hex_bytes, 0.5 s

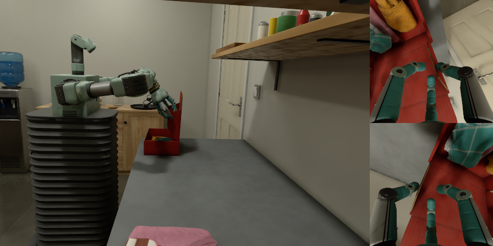R -64 227 1316, 57 82 2, 0 -3 100, 36, tips 0 -36 147, 19 10 147, -18 10 147. L -85 228 1550, 57 82 8, -18 3 98, 26, tips 0 21 146, 18 -11 147, -18 -11 147. Base. Camera 443, 1 20 98, 100 -4 0

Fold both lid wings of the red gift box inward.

7FA78180A7B180A6C4C0A8008008008008008008008008007F887E8018677F2929D29800800800800800800800800800800800800
